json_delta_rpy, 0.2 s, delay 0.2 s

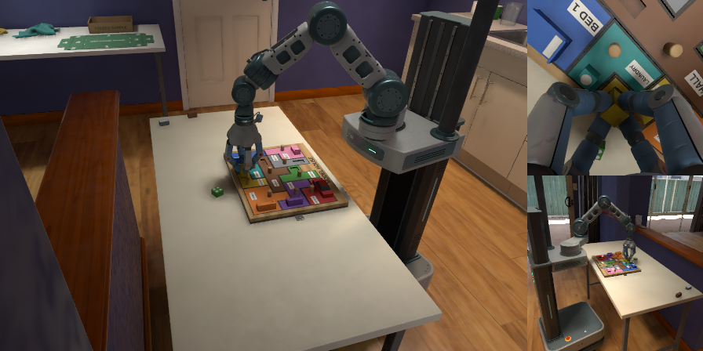R 543 -95 62, 0 0 -100, 20 98 0, 17, tips 0 -18 156, 17 0 158, 0 18 157, -18 0 157. Base. Camera 992 852 729, -40 -73 -56, -88 47 3

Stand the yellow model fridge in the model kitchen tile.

{"arm": {"position": {"x": -0.6, "y": -0.1, "z": -2.6}, "rotation": {"roll": 0.0, "pitch": 0.5, "yaw": -0.3}, "grip": 0.01}}
